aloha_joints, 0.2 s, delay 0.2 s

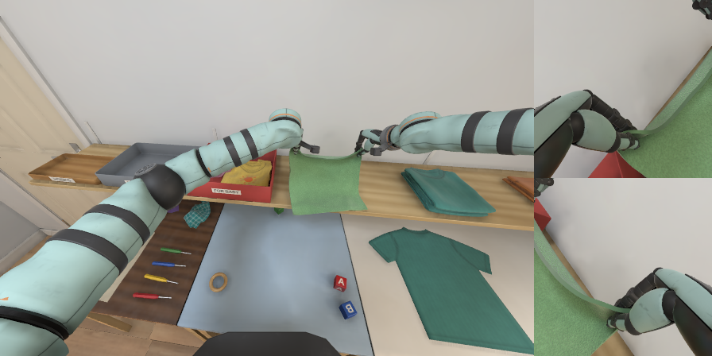R joints -63 146 50 89 79 -18 61, 587 -304 475, 31 5 -95, 94 16 31, 0, tips 12 31 105, 17 42 105, 4 41 106. L joints 82 15 -56 71 56 -80 77, 602 -100 476, 30 -10 -95, -90 29 -32, 0, tips 13 -31 106, 19 -43 106, 7 -41 107. Torso joints 412. Base. Head 0 40. Camera 83 -2 794, 76 0 -65, 0 -100 0
[1.436, 0.264, -0.973, 1.244, 0.970, -1.388, 1.346, 0.00, 0.013, -0.031, 0.106, 0.019, -0.043, 0.106, 0.007, -0.041, 0.107, -1.101, 2.553, 0.879, 1.557, 1.382, -0.319, 1.067, 0.00, 0.012, 0.031, 0.105, 0.017, 0.042, 0.105, 0.004, 0.041, 0.106, 0.412, 0.000, 0.000, 0.000, 0.000, 0.700]

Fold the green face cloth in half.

[1.408, 0.272, -0.979, 1.316, 0.943, -1.439, 1.422, 0.00, 0.015, -0.058, 0.095, 0.016, -0.028, 0.099, 0.004, -0.031, 0.101, -1.119, 2.547, 0.882, 1.559, 1.349, -0.297, 1.072, 0.00, 0.015, 0.055, 0.095, 0.016, 0.026, 0.099, 0.004, 0.035, 0.101, 0.412, 0.000, 0.000, 0.000, 0.002, 0.699]
